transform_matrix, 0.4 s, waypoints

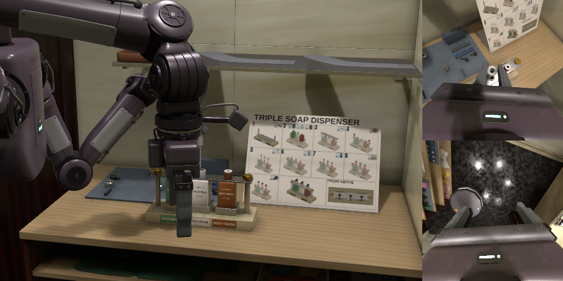R 390 -471 367, 0 0 -100, 0 -100 0, 110. L 532 329 283, 59 39 -71, 55 -83 0, 23. Base. Camera 304 -1304 721, 15 95 -28, 99 -16 1
right matrix: 1.000 0.002 -0.003 0.390 0.002 -1.000 0.003 -0.471 -0.003 -0.003 -1.000 0.367; gripper: 0.110
left matrix: 0.592 0.552 0.587 0.532 0.394 -0.834 0.387 0.329 0.703 0.003 -0.711 0.283; gripper: 0.023
base: 0.000 0.000 0.000

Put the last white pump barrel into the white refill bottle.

right matrix: 1.000 0.001 -0.003 0.390 0.001 -1.000 0.003 -0.470 -0.003 -0.003 -1.000 0.367
left matrix: 0.592 0.552 0.587 0.537 0.394 -0.834 0.387 0.324 0.703 0.002 -0.711 0.233; gripper: 0.021
